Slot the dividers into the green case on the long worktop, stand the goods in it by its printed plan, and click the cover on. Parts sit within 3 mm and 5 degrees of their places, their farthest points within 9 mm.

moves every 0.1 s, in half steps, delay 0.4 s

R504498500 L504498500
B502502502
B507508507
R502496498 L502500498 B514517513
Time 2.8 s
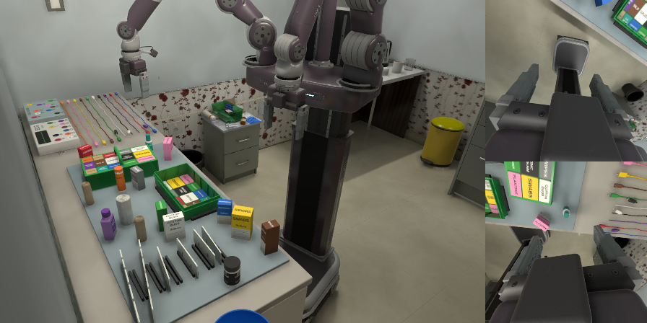C530 R402611568500600500422500563094e454506570 L530604475499600500422500562094e561487494

B521526520
B527534527
B533540532
B537546536
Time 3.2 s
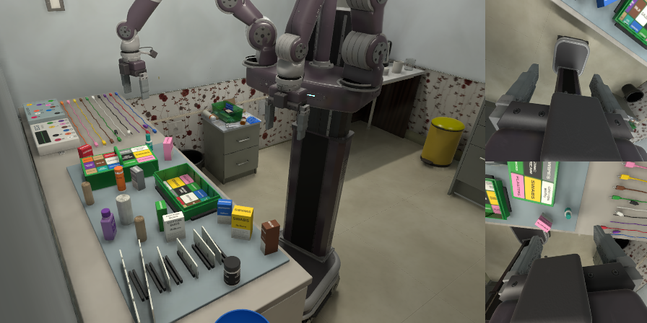C530 R403612564500600500422501562094e454506567 L532604473500600499421500561094e561487493

B540550540
B542553542
B543555543
B543555543
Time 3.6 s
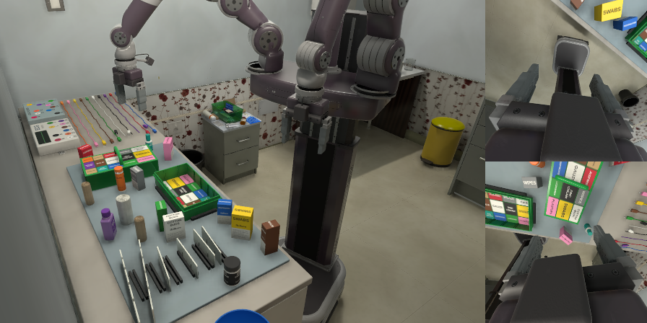C530 R407611532500600500417500555094e458506543 L543604451499600499416500555094e570487476

B542553542
B540550540
B536545536
B531539531
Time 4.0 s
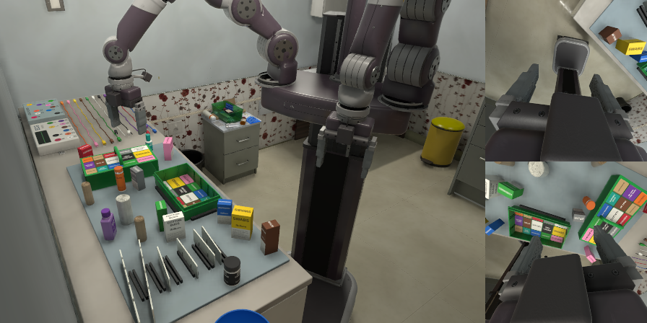C530 R418612485500600500411500545094e467506504 L563604421500600499410500544094e586487451

B526532526
B520524520
B513515513
B506507505
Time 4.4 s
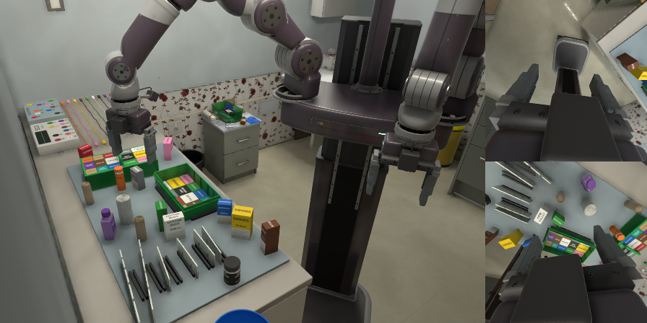C530 R433611444500600500406500535094e480506467 L584604397499600500406500534094e604487428

hold
hold
hold
hold
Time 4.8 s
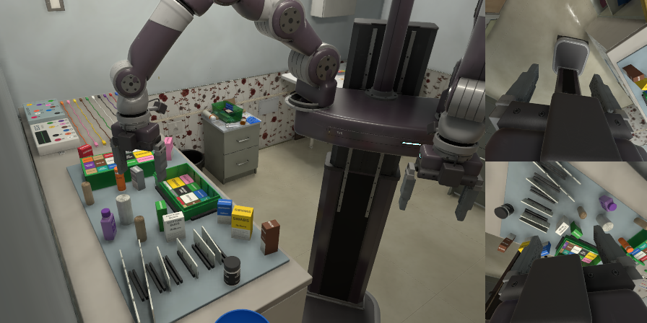C530 R442611426500600501405500530094e488506448 L595604387499600500404499529094e615487417

hold
hold
hold
hold
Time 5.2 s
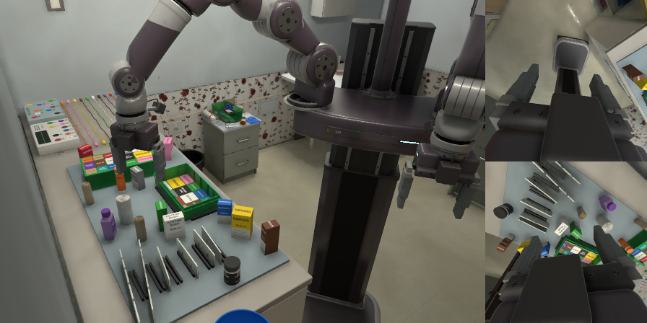C530 R441611427500600500405500530094e489506448 L594604388500600499404500529094e615487417

hold
hold
R505512490500494500460
R506530478500488500460
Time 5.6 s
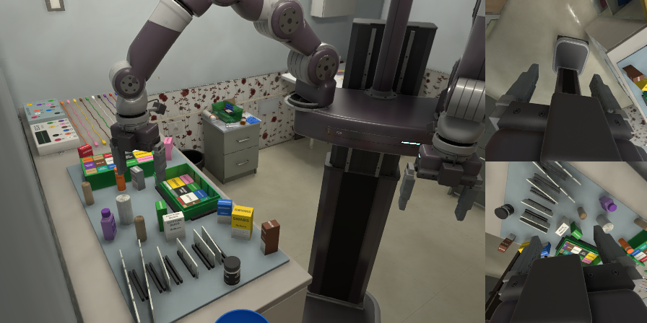C530 R442611427500600500405500530094e489506448 L595604387500600499404500529094e615487417

R505560458500474500460
R504582442500458500460
R505598434500446502468
R507600430498442502500
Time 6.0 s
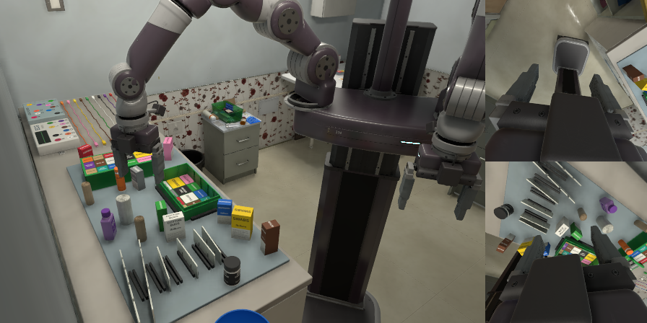C530 R442613425500600500404500527070e488507447 L595604387500600499404500529094e615487417

R509600432498444502500
R508592436498450502500
R505570450498464502500
R502546468498478502500
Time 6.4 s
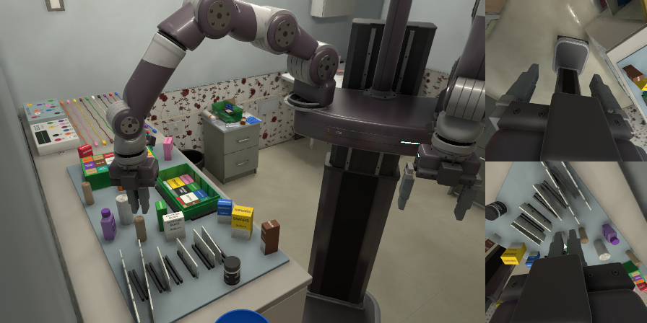C530 R442631413501600501400501497013e484520438 L594604387500600499404500529094e615487417

R501522484
hold
hold
R504496502
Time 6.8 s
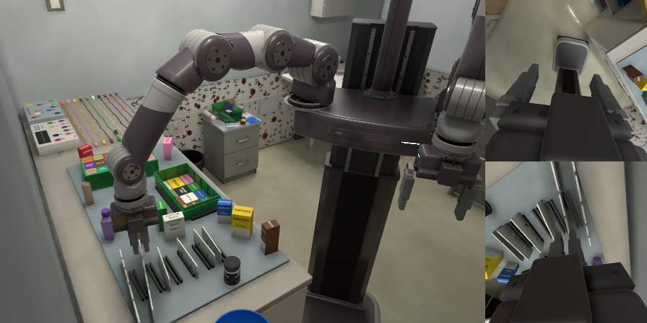C530 R443648401500600501406501467013e483539429 L595604387500600499404500529094e616487417

R504496502500500500500
R502500500
R502514500
R504532502
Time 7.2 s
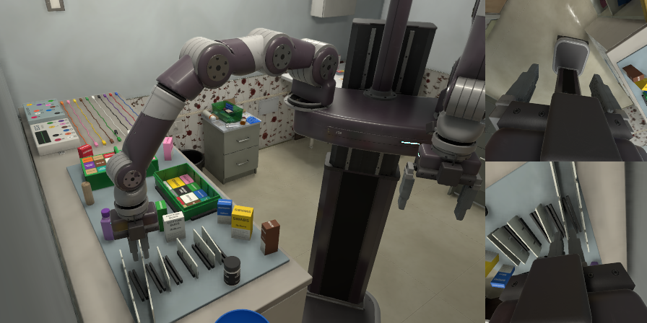C530 R443650400500600500407500464013e483543428 L595604387500600499404500529094e616487417

R506556502
R506572500
R506564500
R504542502
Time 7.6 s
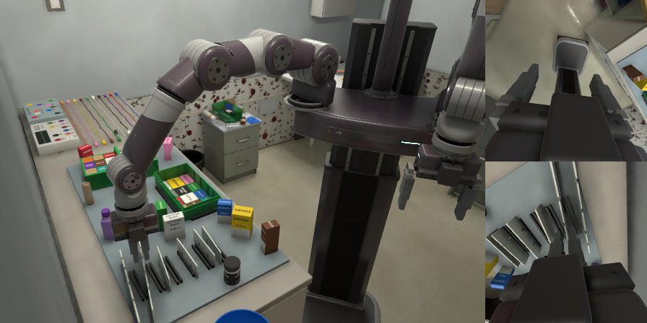C530 R443652400500600500407500464013e483544428 L595604387500600499404500529094e615487417

R502518502
R502504502
hold
hold
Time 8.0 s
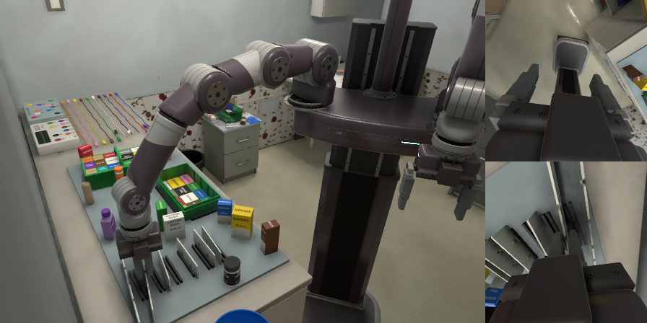C530 R444666400500600501407501464013e483556428 L594604387500600499404500529094e615487417

hold
hold
hold
R504496502
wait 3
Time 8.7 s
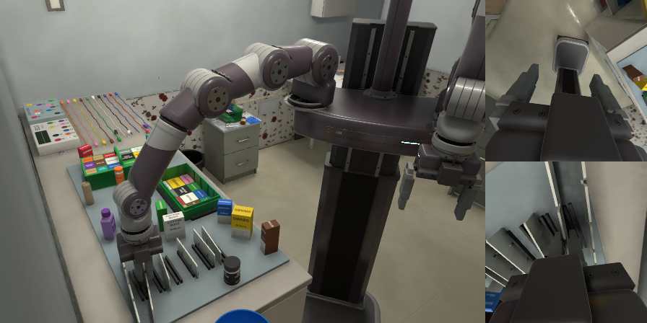C530 R443667400500600500407500464013e483559428 L595604387500600499404500529094e615487417

R504496500500500500495
hold
R502496502500500500497
R502498502
hold
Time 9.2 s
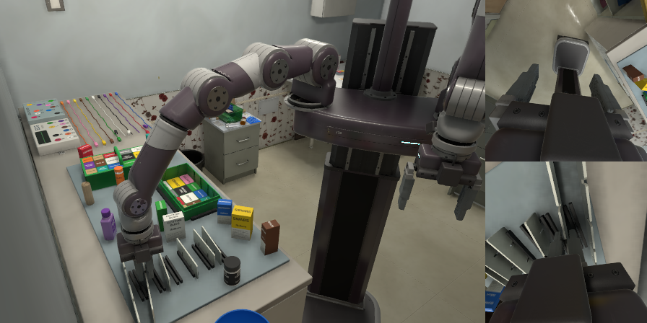C530 R444667401500600500407500464013e483558428 L595604387500600499404500529094e615487417

hold
R502496500500500500497
R502492500500500500504
R502480502
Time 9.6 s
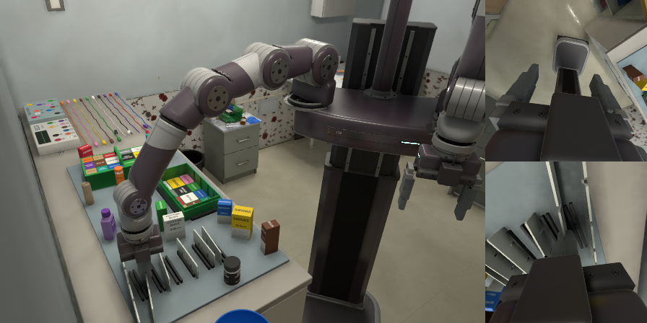C530 R444667401500600500407500464002e483558428 L595604387500600499404500529094e615487417

R504462502
R504436506500502500500
R503406516500508500500
R503396538500524498500
R505412567500544498500
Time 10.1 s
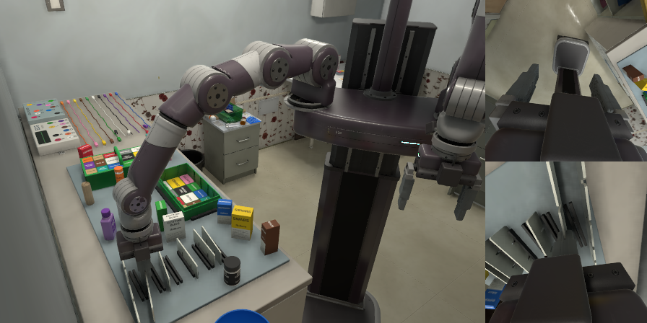C530 R444665400500600500407500464002e483557428 L594604387500600499404500529094e615487417

R506440583502560498500
R508468589502570498500
R506486585502574498500
R506492581502576500500
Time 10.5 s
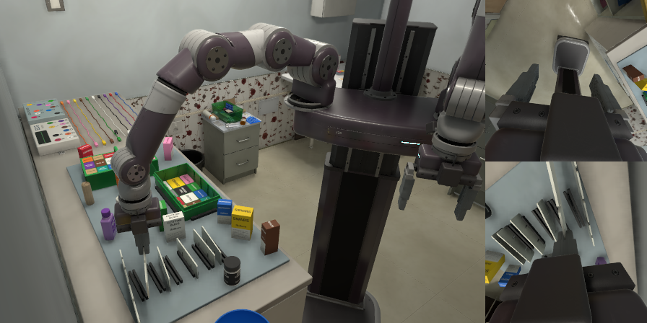C530 R444647405500600500403500476002e483539430 L595604387500600499404500529094e615487417

R507494579502574500500
R507494575500574500500
R507496573500574500500
R505494571502574500500
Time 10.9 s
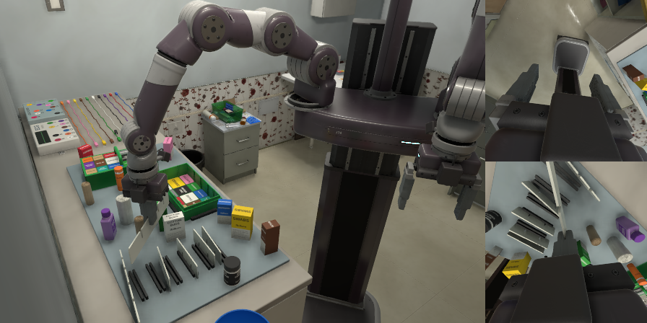C530 R445641423501600500403501525002e482527440 L594604387500600499404500529094e615487417

R505496569502574500500
R505494569502574500500
R507496569500574500500
R505494569500574500500
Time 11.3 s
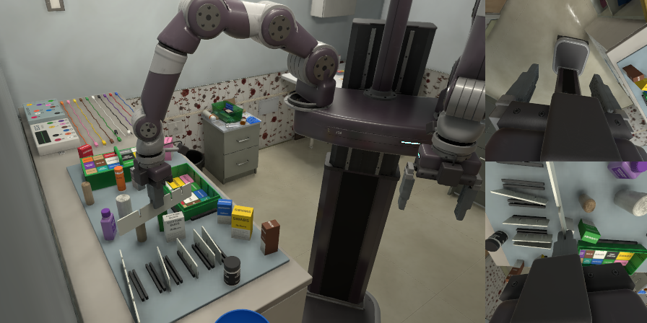C530 R446641438501600500430501571002e480523449 L595604387500600499404500529094e615487417

R507494569502574500500
R507494571502574500500
R507496573500574500500
R507496577500574500500
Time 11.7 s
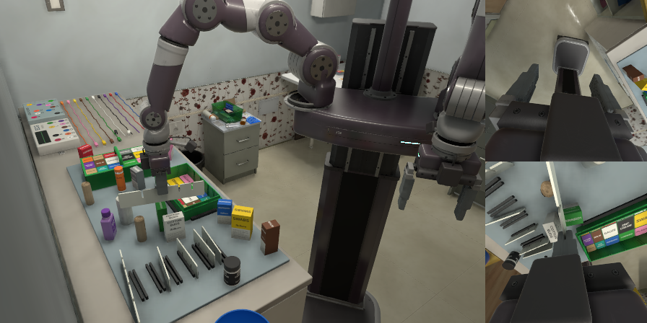C530 R447640452500600500477501597002e479520458 L595604387500600499404500529094e615487417

R504496581502572500500
R506500585502572500500
R508514585502570500500
R508534581502562500500
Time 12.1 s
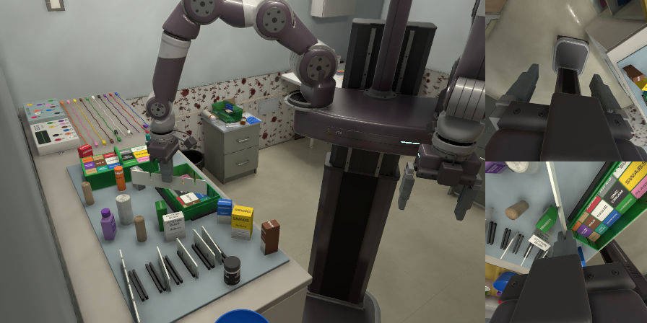C530 R448639467500600499530500595002e478518467 L595604387500600499404500529094e615487417

R506546563500546500500
R503548536500526500500
R503536514
R502518502
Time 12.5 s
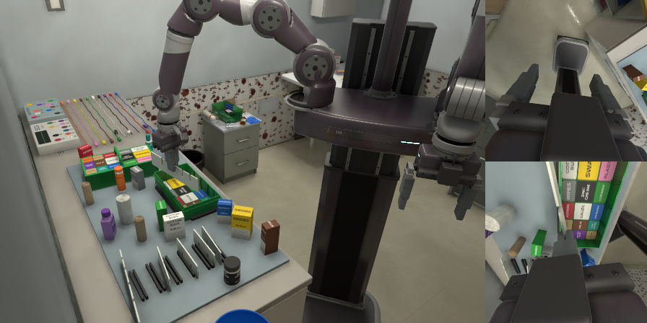C530 R450641484501600500573500568002e478519479 L595604387500600499404500529094e615487417

hold
hold
hold
R504504500
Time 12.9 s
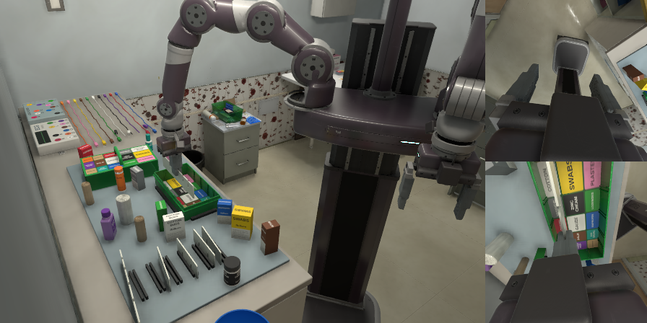C530 R450650491501600500583499555002e475527486 L594604387500600499404500529094e615487417

R506512500
R506516500500502502500
R504516500
R504516500
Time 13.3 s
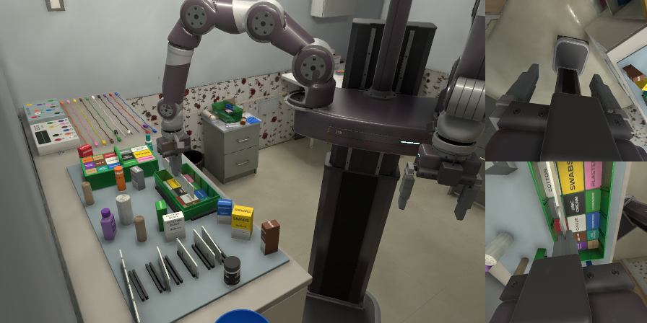C530 R450651491501600500583500556002e475527486 L595604387500600499404500529094e615487417

R502516500
R502510500
hold
hold
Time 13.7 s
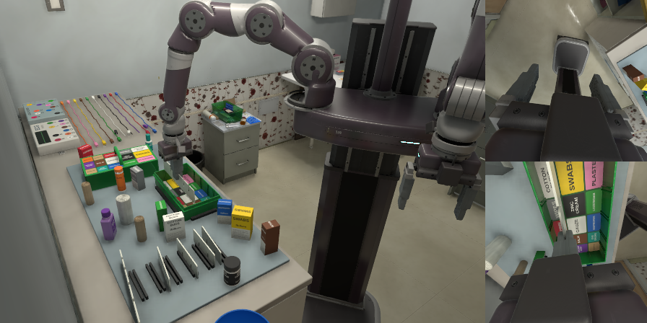C530 R451654491500600500584500555002e474530486 L595604387500600499404500529094e615487417

R502520500
R502534500
R504544500
R504548500
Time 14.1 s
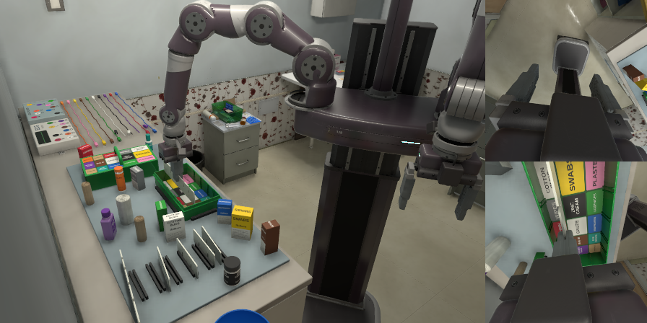C530 R451655491500600500584500555002e474532486 L595604387500600499404500529094e615487417

R502542500
R502534500
R504528500
R504524500
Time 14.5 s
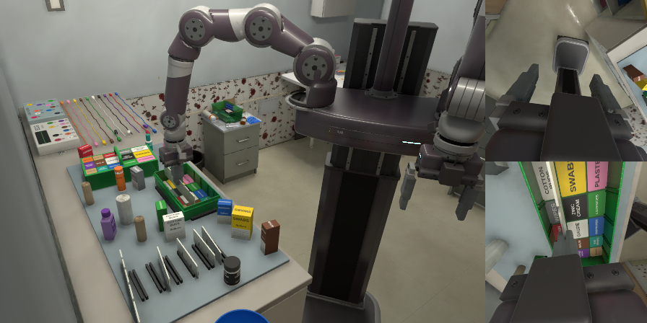C530 R451660490499600500584501555002e473535486 L595604387499600499404500529094e615487417

R502524500
R502524500
hold
hold
